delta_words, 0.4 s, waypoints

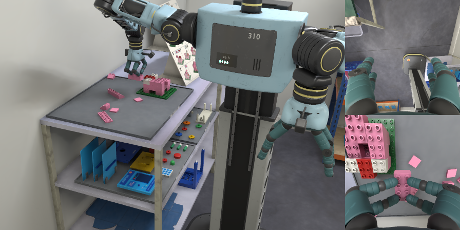R -154 620 1607, 0 100 -1, -38 -1 -92, 14, tips 19 -15 108, 19 15 109, -19 14 108, -19 -14 108. L 262 417 639, 0 100 0, -90 0 43, 112, tips 19 66 131, 19 -66 131, -19 -66 131, -19 66 131. Base. Camera 728, 1 45 89, 100 -2 0

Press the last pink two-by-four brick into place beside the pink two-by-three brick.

R right 104 down 2 away 66 ccw 2 close 14t500507495i500488492m500490493r500509494 L right 0 tipaway 0 B501500500
